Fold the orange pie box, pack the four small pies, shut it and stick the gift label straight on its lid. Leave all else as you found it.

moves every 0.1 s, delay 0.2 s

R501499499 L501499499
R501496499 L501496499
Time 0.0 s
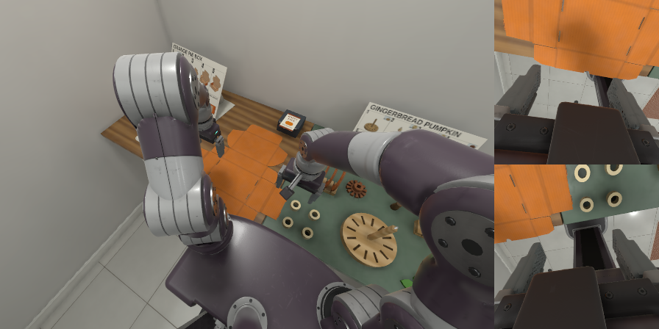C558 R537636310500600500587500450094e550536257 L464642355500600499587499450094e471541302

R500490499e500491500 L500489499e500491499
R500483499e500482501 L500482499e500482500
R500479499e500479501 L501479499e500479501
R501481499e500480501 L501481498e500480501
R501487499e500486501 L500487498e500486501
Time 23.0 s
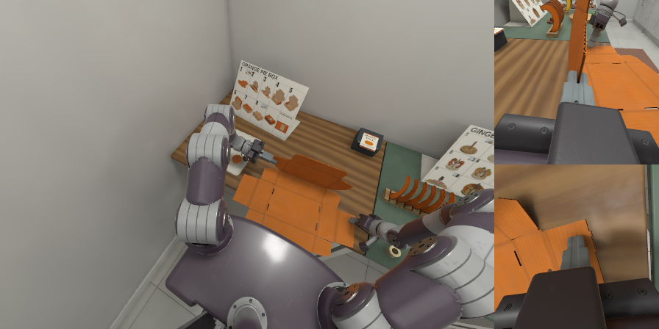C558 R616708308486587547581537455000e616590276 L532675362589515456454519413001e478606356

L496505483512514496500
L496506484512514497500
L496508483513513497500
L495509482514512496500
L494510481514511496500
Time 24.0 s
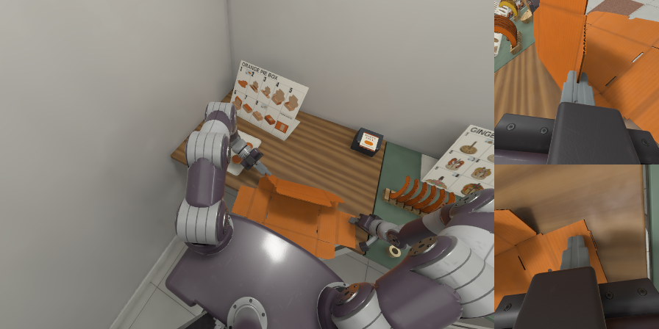C558 R616708308486587547581537455000e616590276 L524684348572534439434560455002e479602355

L496509490505505497500
L497507492503504498500
L498504494501504499500
hold
hold
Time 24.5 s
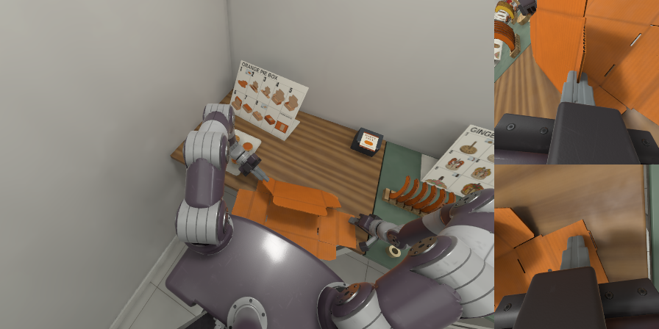C558 R616708308486587547581537455000e616590276 L522688345572537442436569465002e478603354

hold
L499502496499504500500
L498503496
L498503496500504499500
L498502495
hold
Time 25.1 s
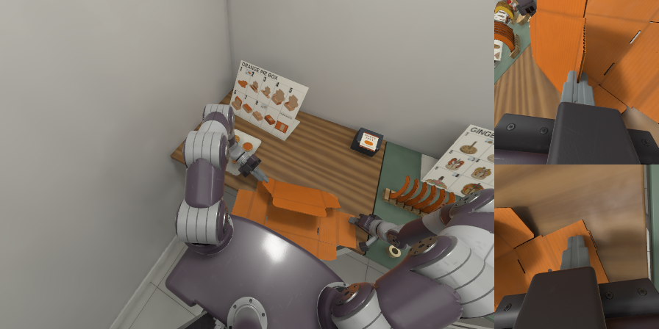C558 R616708308486587547581537455000e616590276 L522689345572538442437570466002e477603354

L499501497
hold
hold
hold
hold
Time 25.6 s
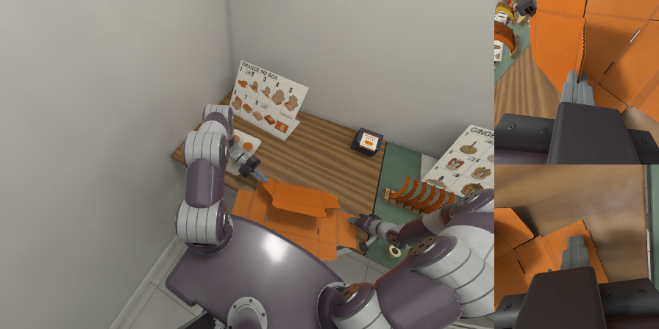C558 R616708308486587547581537455000e616590276 L521690344572538442437570467002e477603354

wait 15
L499501496
L498502496500503499500
L498503496
L498503496500504500500
hold
hold
hold
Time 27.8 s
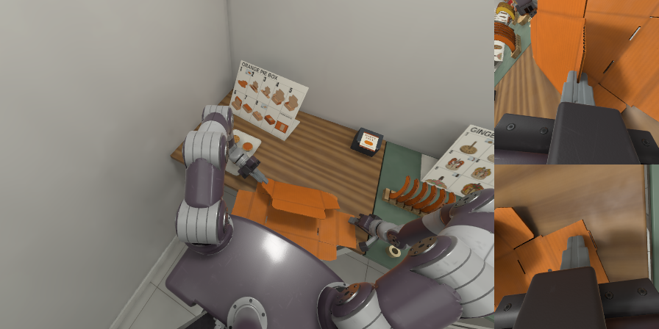C558 R616708308486587547581538455000e616590276 L521691344573538444438572468002e477604354

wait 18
L499502497499504500500
L498503496500504500500
hold
L498502496500504500500
hold
hold
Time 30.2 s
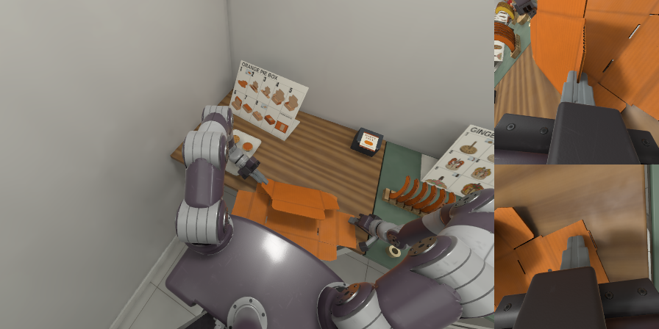C558 R616708308486587547581538455000e616590276 L521691343573538444438572469002e477604354

hold
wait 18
L501498499498502500500
L503495502498501500500
R499503501 L504496507498501500500
L506498511498500500500
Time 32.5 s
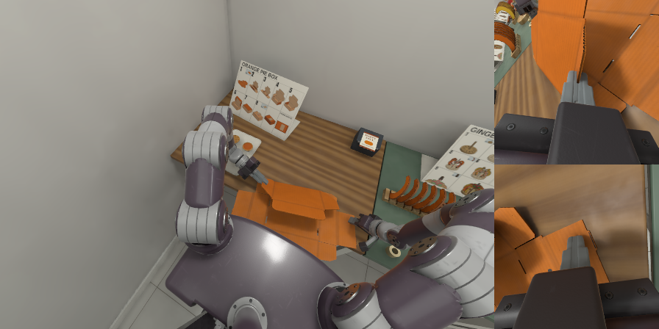C558 R616708308486587547581538455000e616590276 L521691343574538444438572468002e477604354

R500504502 L507499514499499501500
L508500517
R500503502 L510501520501498502500
R500503502 L511501522
R500504502 L511500523502496503500
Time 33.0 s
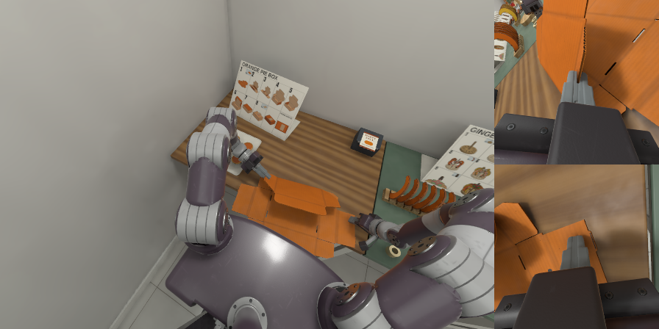C558 R616708309486587547581538455000e616590276 L525690351572536441438571467002e480607355

R500504502 L512500523
R501504502 L513501524502496503500
L513501523502496503500
R501504501 L514500522502496503500
R501504501 L514500521502496503500
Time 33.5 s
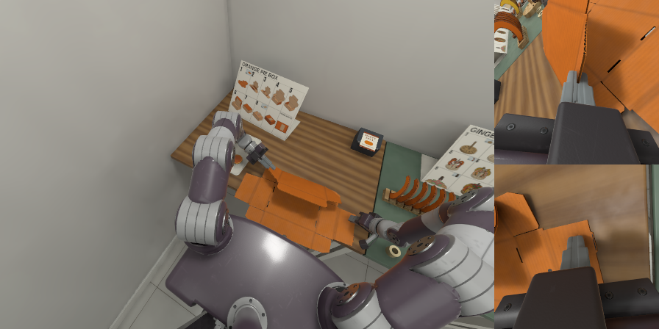C558 R617708311486587547581538455000e616590277 L531690363572537441437569466002e483612357

R501504501 L512501519502496504500
R501504501 L511501516502496504500
L510500514502496504500
L508500511501496504500
R500504500 L505500507
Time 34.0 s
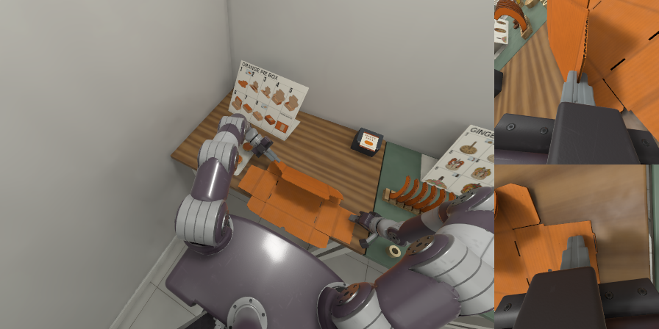C558 R617708311486587547581538455000e616591277 L538690372571539442435567465002e487619357

L503501505
hold
hold
R498491501
R492479499
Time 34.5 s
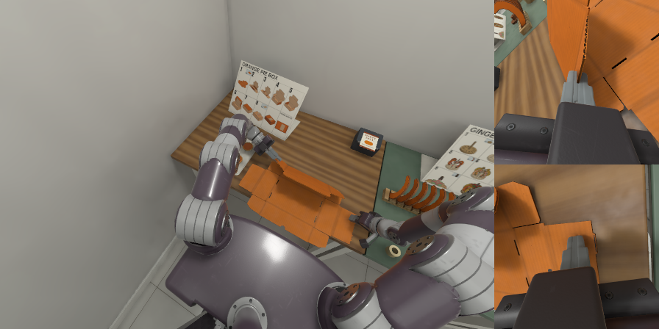C558 R617708311486587547581538455000e616591278 L539690374571541442433564463002e488621358

R474479493503502500500
R454486486505503501500
R446491485505503501500
R445494489505503501500
R446497502504502501500
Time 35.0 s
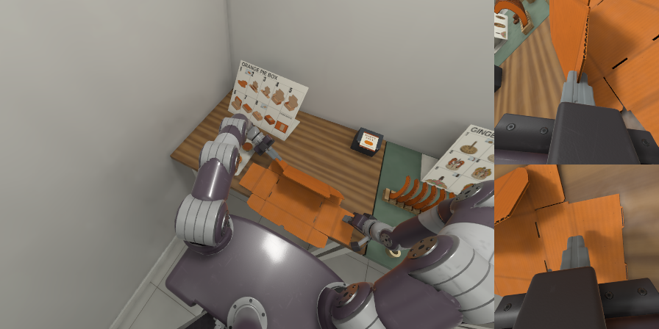C558 R603701307487585551579540454000e610583277 L539690374572540443434565463001e487620357

R448499516
R449500523501500501500
R449500525502500501500
R449500525
R450501525
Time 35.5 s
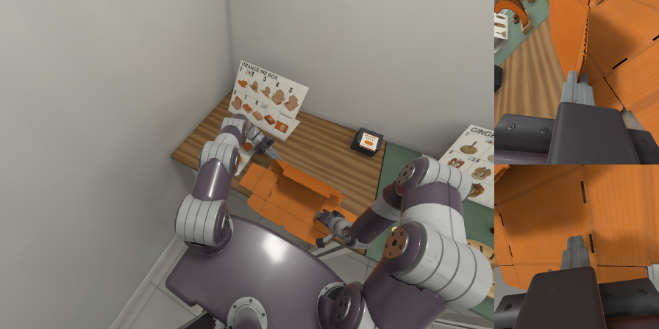C558 R573700314487582556577543454000e590585290 L539690374572541443434565463001e487620357

R450503527501500502500
R453506526
R465512519501499501500
R481517509
R492515504
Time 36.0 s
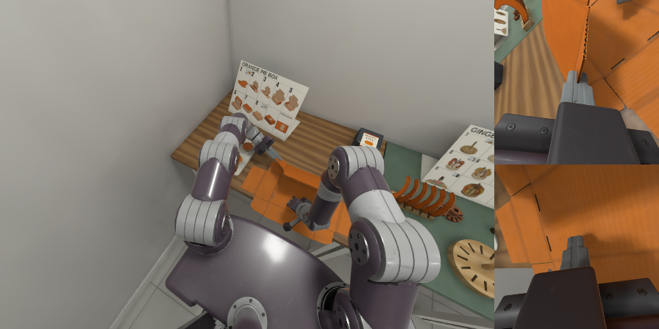C558 R547702329486581557577545454000e557586301 L539690374572542445434565463001e488619357

R499509501
R500505499
R500505499
hold
R500504499
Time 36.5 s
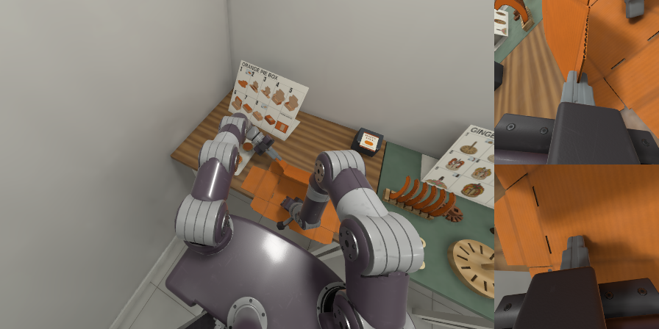C558 R543708331485580558577546455000e551593303 L539690374572542445434565463001e487619357

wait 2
R500506499
R500508499 L501499499
L501497499497499501500
L501494499494497501500
L500491499491496501500
L500489499489494501500
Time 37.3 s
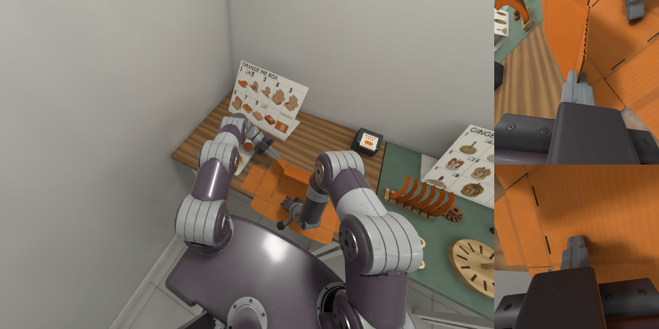C558 R544708331485580558577546456000e552594304 L539689375573541445434565461001e488619358

L499487497488494501500
L498485495488494502500
L497484491490494501500
L495485488492494501500
L493487484495496500500
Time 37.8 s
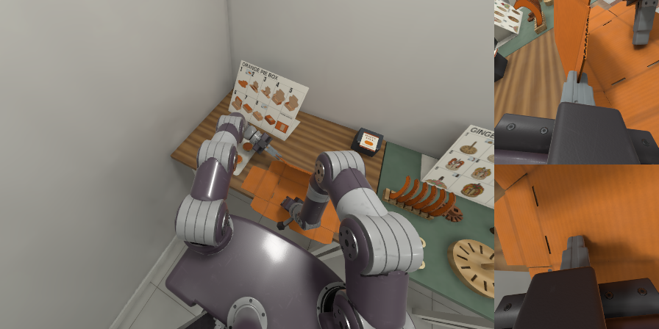C558 R544708331485580558577546456000e552594304 L538683374578530445439554442001e485617358

L492490480499498500500
L491493479502499499500
L491495479504500498500
L493498481505501499500
L495499486504501499500
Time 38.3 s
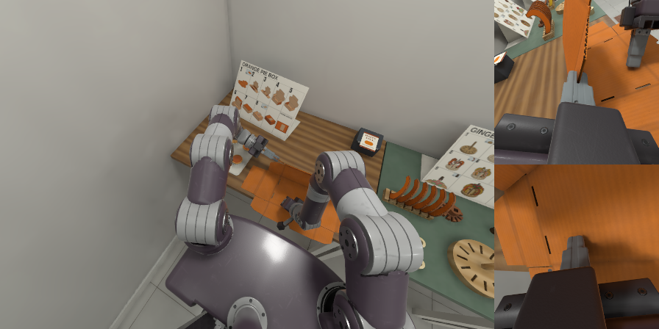C558 R544708331485580558577546456000e552594304 L534677366584525451446554435002e481606357

L498500492
hold
L501499497
hold
hold
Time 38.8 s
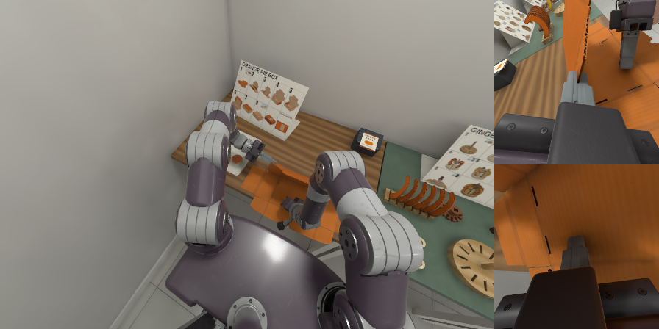C558 R544708331485580558577547456000e552594304 L531677361584525453448559439002e479602356

hold
L503499502497500503500
L505498506493499505500
L507498509490497506500
L508498512488495508500
